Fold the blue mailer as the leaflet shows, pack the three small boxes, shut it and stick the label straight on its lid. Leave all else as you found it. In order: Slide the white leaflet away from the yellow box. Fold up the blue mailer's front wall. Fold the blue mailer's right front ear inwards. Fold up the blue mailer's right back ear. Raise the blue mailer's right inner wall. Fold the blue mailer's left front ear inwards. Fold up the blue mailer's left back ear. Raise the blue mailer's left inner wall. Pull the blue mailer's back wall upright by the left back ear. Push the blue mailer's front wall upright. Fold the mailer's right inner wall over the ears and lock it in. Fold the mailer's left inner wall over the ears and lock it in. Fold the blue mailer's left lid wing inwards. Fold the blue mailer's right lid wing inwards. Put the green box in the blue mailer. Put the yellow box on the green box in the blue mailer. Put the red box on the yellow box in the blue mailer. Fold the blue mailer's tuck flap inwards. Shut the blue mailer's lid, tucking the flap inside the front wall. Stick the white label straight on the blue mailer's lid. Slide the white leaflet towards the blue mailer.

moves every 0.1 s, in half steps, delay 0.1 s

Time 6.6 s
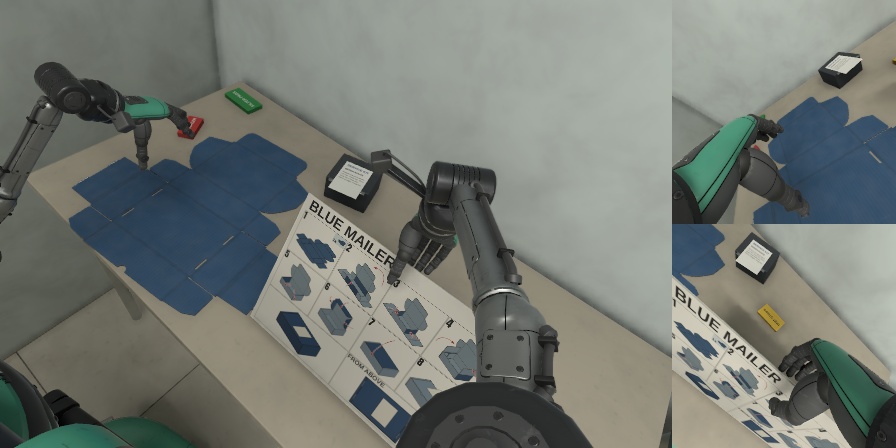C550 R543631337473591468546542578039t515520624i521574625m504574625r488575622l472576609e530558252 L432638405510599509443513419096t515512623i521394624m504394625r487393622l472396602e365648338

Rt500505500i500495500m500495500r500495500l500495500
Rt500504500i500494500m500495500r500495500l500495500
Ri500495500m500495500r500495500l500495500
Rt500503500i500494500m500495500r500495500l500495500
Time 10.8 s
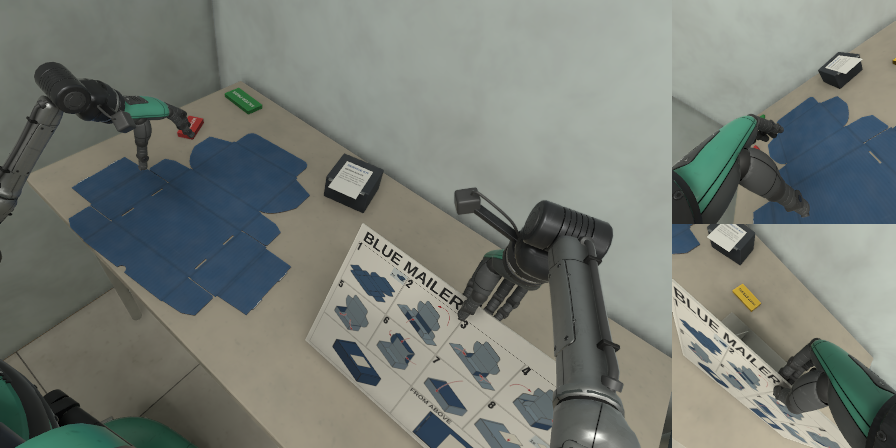C550 R569627315473591467546542578000t515538624i520552626m504550624r487547622l472549609e534565236 L432638405510599509443513419096t515512623i521394624m504394625r487393622l472396602e365648338

R566498446
R566500446
R559500450
R549502459
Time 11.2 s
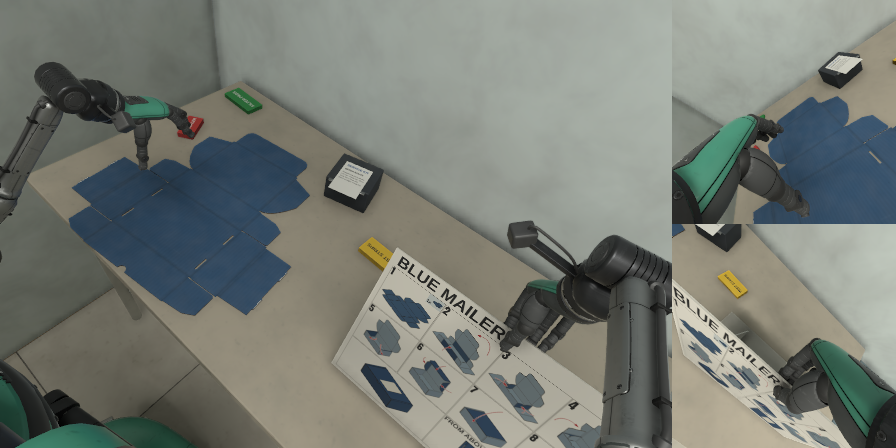C550 R582627305473591468546542578000t515538624i520552626m504550624r487547622l472549609e535568234 L432638405510599509443513419096t515512623i521394624m504394625r487393622l472396602e365648338

R532504474t500514495
R519508485
R507512495
R503516496
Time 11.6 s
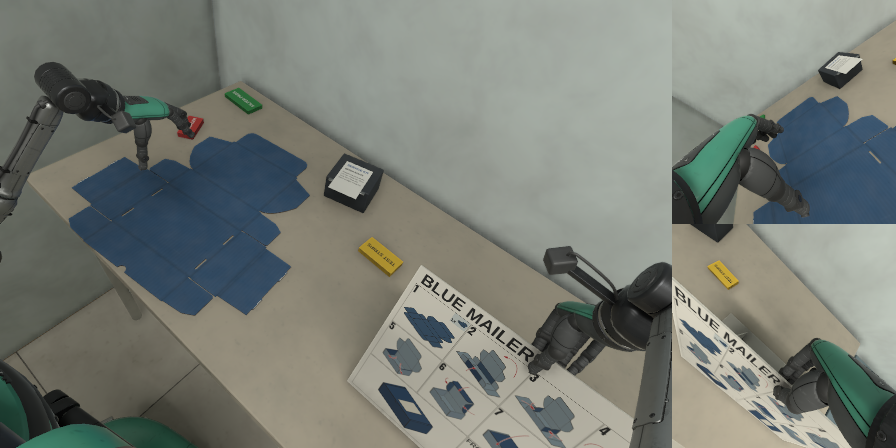C550 R588628300473591467546542578000t515538624i520552626m504550624r487547622l472549609e536569234 L432638405510599509443513419096t515512623i521394624m504394625r487393622l472396602e365648338

R498516500
R498514498
R498508500
hold
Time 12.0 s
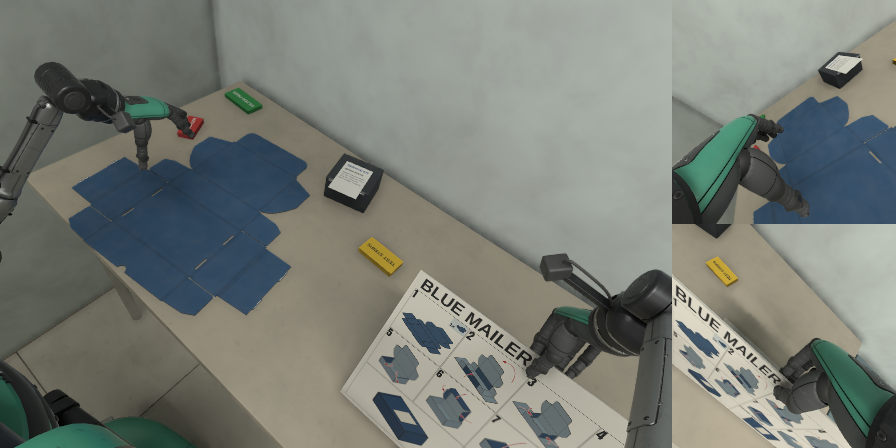C550 R588631300473591467546542578000t515538624i520551626m504550624r487547622l472549609e536570234 L432638405510599509443513419096t515512623i521394624m504394625r487393622l472396602e365648338

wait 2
Rt500507498i500494498r500499499
Rt501500500i500499500m500499500r500499500
Rt500499500i500501500m500501500r500501500l500501500
Rt500499500i500502500m500502500r500502500l500502500
Rt500498500i500502500m500503500r500503500l500503500
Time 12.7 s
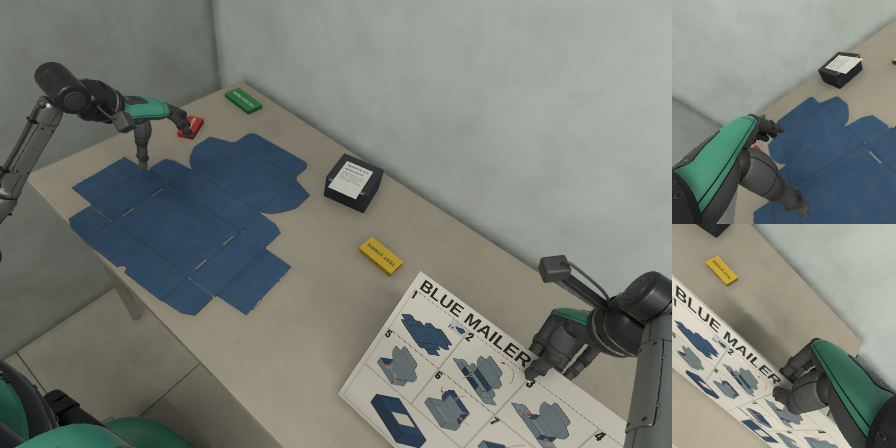C550 R588631300473591467546542578002t515536624i520553626m504551624r487549622l472550609e536570234 L432638405510599509443513419096t515512623i521394624m504394625r487393622l472396602e365648338

Rt500498500i500503500m500503500r500503500l500504500
Rt500492500i500513500m500511501r500512500l499511500
Rt500487500i500518499m500516501r500518501l499518500
Rt500487500m500516501r500519500l500519500
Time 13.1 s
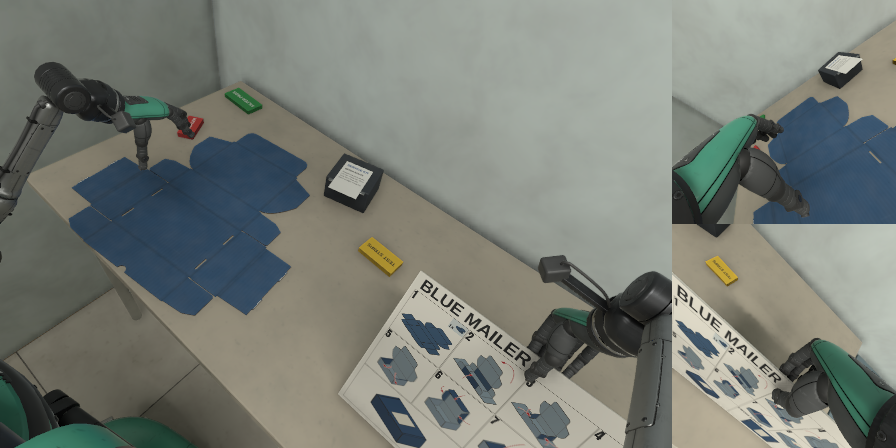C550 R588631300473591467546542578021t515528624i521565626m504563625r487561622l472562609e536570234 L432638405510599509443513419096t515512623i521394624m504394625r487393622l472396602e365648338

Rt500493500r501512499l500509500
Rt500498500i500502500l501506500
hold
hold
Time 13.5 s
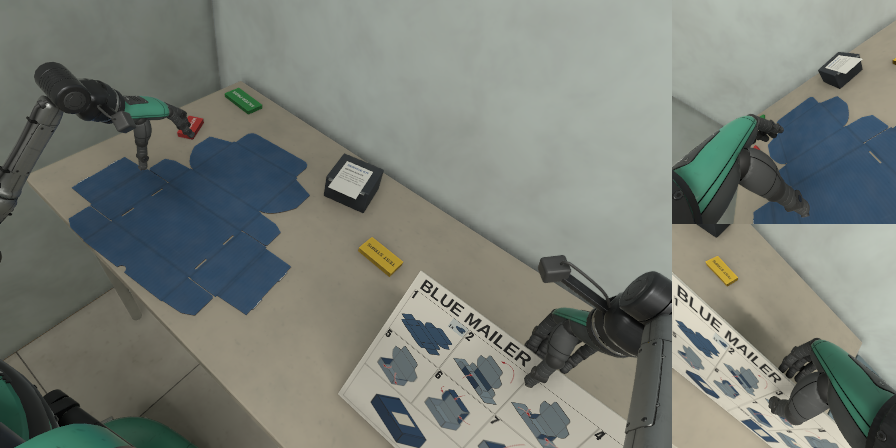C550 R588631300473591467546542578036t515521624i521573625m504572625r488573621l472574609e536570234 L432638405510599509443513419096t515512623i521394624m504394625r487393622l472396602e365648338

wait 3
R505478505
R510458512
R513444519
R513446519
